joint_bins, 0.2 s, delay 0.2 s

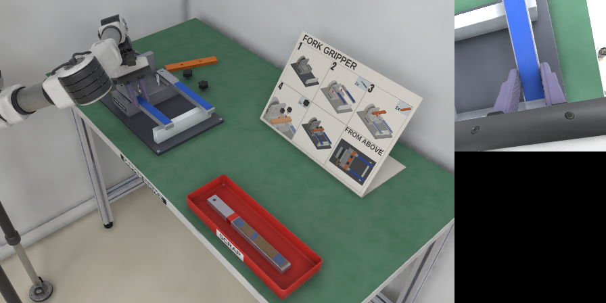R joints 45 117 -89 122 -81 101 148, 647 29 80, 13 -44 -89, -96 -29 0, 28. Torso joints 593. Base. Camera 438 -1140 949, 28 68 -68, 92 -38 0

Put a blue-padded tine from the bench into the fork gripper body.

129 126 127 129 126 125 129 0 128 128 128 128
